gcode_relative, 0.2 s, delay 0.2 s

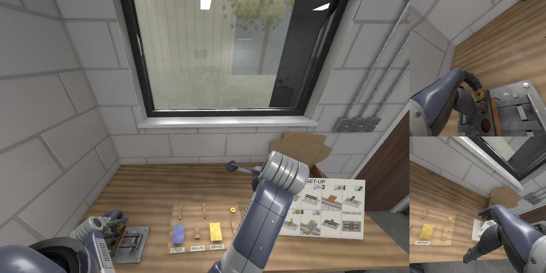R 466 -39 399, 0 0 -100, 100 0 0, 96, tips 15 -12 123, 21 106 124, 4 106 125, -13 107 122, -28 104 102. L 324 544 76, 2 0 -100, -81 -59 -1, 33, tips 15 -23 124, 23 -71 125, 7 -71 126, -10 -41 65, -22 -40 58. Base. Camera 118 30 803, 82 27 -51, 31 -95 0

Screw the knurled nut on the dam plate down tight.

T2 G91 G1 X0.4 Y-0.2 Z-0.5 A-0.2 B0.1 C17.8 S33.5
